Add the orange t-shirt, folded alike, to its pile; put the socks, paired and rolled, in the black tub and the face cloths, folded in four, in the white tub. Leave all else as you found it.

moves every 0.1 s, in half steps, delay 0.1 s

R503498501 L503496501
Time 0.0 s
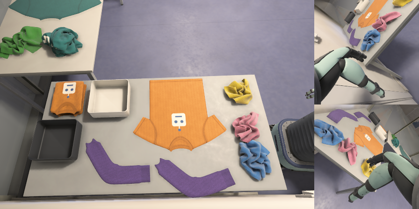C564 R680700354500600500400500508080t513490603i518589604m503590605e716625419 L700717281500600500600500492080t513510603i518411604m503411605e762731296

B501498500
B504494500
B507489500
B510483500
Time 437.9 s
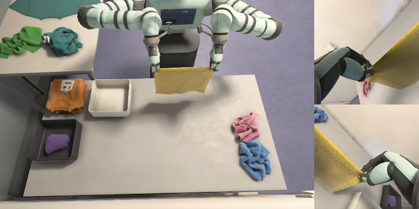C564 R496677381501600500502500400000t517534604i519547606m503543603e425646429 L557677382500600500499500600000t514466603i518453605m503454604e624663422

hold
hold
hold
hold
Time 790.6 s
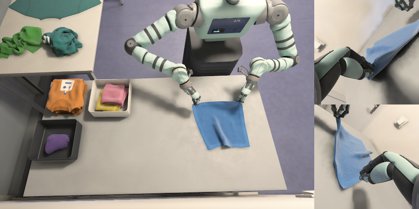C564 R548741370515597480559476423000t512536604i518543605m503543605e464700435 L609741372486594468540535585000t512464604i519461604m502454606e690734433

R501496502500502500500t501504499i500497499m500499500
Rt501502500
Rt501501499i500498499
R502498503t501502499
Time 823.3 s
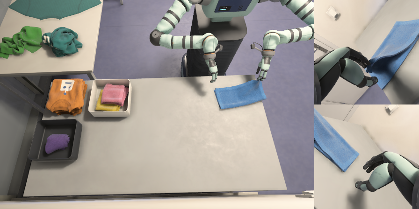C564 R574738407503598483516483403035t512515605i518563605m504563605e497709458 L641738409498599483511517598035t513484604i517437605m503436605e717693457

R503496501500496500500t500501500i500498500m500499500 L501498502500502500500
R513496495499486498500 L505506504502508499500
R525496491497478499500t500502500i500499500 L510514506502512499500m500501500
R531498489497476499500t501507499i500497499m500498499 L511518507503514501500i500500501
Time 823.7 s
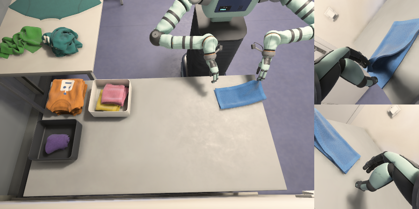C564 R576738406504598483523482404033t512516605i517562605m504562605e497708458 L642739410498599484515516598035t513484604i517437605m504436605e718693458

R532498491496474498500t500503500i500497500m500497500 L511518507504514500500
R532496491496474498500t500504500i500497500m500499500 L511516507503514498500
R532496491496474498500t500499500i500501500 L508514507502514499500
R533496493496474498500t500501500i500499500m499500500 L509514504504514500500
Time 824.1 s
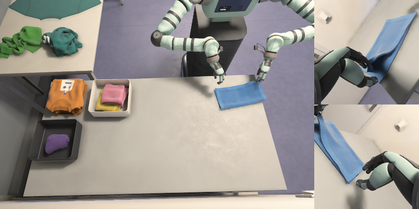C564 R584738403509598482543479412027t513520605i517559605m504560605e499708456 L644744411497599487527514595034t513484604i517437606m504437605e722692462

R533496493497474499500t500505499i500496500m500498500 L507514505504516500500
R534496492497474499500t500503500i500497500m500497500 L506514503504516500500
R535498494498474497500t500503500i500496500m500495500 L506514503503514498500
R535498494498474497500t500499500i500499500m500499500 L506512503502512499500
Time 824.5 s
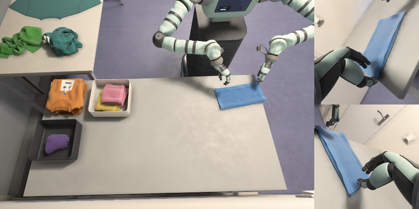C564 R592738401514597482560477423021t513523604i517556605m503558605e502707453 L646748412497599491538510592034t513484604i517437606m504437605e724691465

R538496494496476498500t500504499i500496499m500499499 L505510501500510500500
R541498495496478498500t500502500i500498500m500497500 L504510500502508499500
R544500496498480497500t500503500m500498500 L504510502502510499500
R548502495498482497500t500498501i500501501m500501501 L504508502502510499500
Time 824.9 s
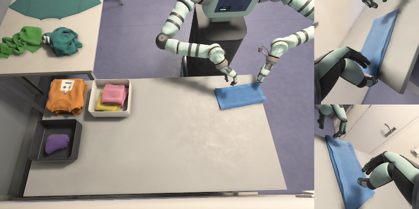C564 R601738400519597483571475435016t513525604i517554605m503555605e507707449 L647751412496600492545509589034t513484604i517437606m504437605e725691466

R553504495498482497500t500501500i500498500m500497500 L504508502502510499500
R555508496499482498500t500503499i500497499m500498499 L503508501502510499500
R554508497499482498500t499500500i500499500m500499500 L503508501502510499500e500492496
R552510498498482497500t499500500i500499500m501500500 L503506501502510499500
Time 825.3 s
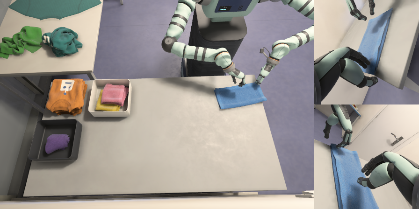C564 R613741398522596485579473446013t513527604i517552605m503553605e516708444 L648754411497600493552507585034t513484604i517437606m504437605e726690466

R549510497498482497500t500504499i500497499m500499500e538498483 L501504502501508502500
R545510497498484497500t500502500i500498500m500497500e537494484
R538512499498484497500i500499500m500499500 L499498503
R532512500498482497500t500497501i500502501
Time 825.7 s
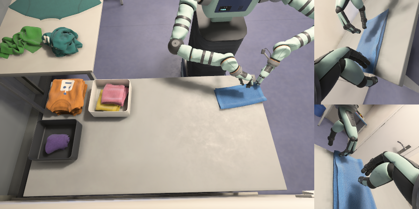C564 R624744397526596487585471457010t513528604i517550605m504552605e524708441 L648755411496600494555507583034t513484604i517437606m504437605e726690466

R523514500498484497500t500499500i501500500
R517516502498488497500t501506499i500496499m500498500
R513516502497492499500t500502500i500499500m500497500
R509518504499494498500t500504499i500498499m500499499
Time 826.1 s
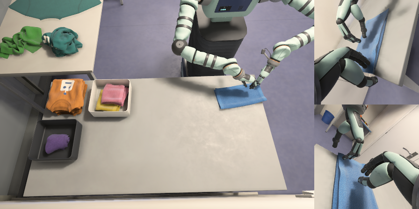C564 R628748397529595489589469466007t513530604i518549605m504551605e528708440 L648755411496600494555507583034t513484604i517437606m504437605e726690466

R507520505499494498500t500497501i500502501m499500500
R506520503499494498500t500502500i500499500m500499500
R504516502499494498500t501507498i500495499m500497500
R501512502t501514495i499491496m500495498
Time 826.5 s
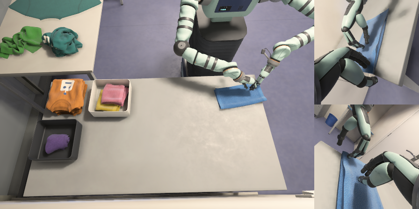C564 R630753397531595490590467470005t513531604i518548605m504550605e530710440 L648755411496600494555507584034t513484604i517437606m504437605e726690466

R499510503t500497501i500502501m500500501
R499508503
R500506504m500502501
R500504504m500501500
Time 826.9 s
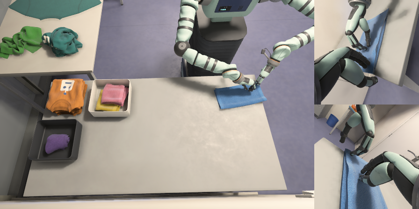C564 R630755397531595490590467470007t513530604i518550606m504549605e531712441 L648755411496600494555507583034t513484604i517437606m504437605e726690466

R499502503
Rt500499500
hold
Rt499498500
hold
L499494503499502498500t500501501m500499500
L500486504497504499500
